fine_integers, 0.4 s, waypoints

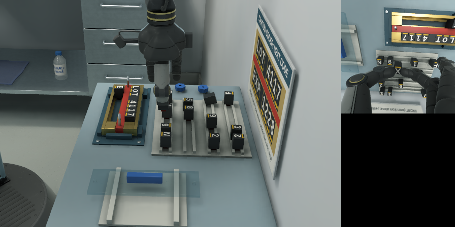R 748 204 102, 4 1 -100, -63 78 -2, 12, tips 0 -19 158, 30 106 171, 0 16 160, -30 108 169. Base. Camera 1296 -446 572, -54 66 -52, 77 64 2
74835,20385,10162,-10345,29261,-65,1222,0,-1920,15822,3034,10575,17074,0,1631,16030,-3034,10822,16936,0,0,0

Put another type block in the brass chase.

63253,21990,10233,-10151,28915,361,0,0,-1346,15511,3034,9775,17474,0,818,15612,-3034,9827,17460,16,0,1
